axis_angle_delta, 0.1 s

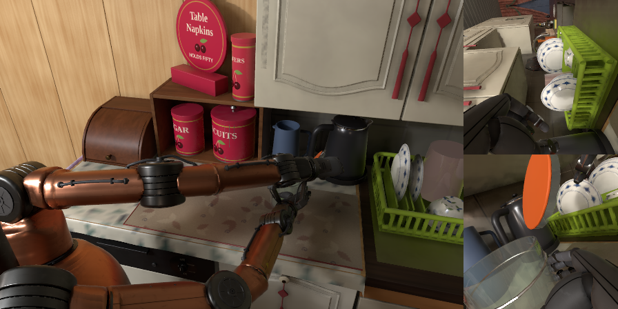R 734 90 72, 31 92 -25, 95 -32 0, 81, tips -4 -11 99, 18 82 104, 3 82 104, -12 81 102. L 786 -26 180, 62 45 -64, -76 52 -38, 6, tips 12 -26 104, 13 -52 105, 5 -37 62, -8 -34 56. Camera 133 -594 741, 42 74 -52, 87 -50 -1

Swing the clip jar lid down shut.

right position: -0.1 0.1 -0.2; rotation: -0.56 -0.67 0.50 0.1; gripper: 6.5; thumb: -0.3 1.7 0.1; index: -0.1 -1.0 0.1; middle: 0.0 -0.9 0.0; ring: 0.0 -1.0 0.1
left position: -0.6 1.2 1.0; rotation: -0.99 0.09 0.05 0.2; gripper: 0.7; thumb: 0.0 0.0 0.0; index: 0.0 0.0 0.0; middle: -0.1 0.0 0.0; ring: 0.0 0.0 0.0
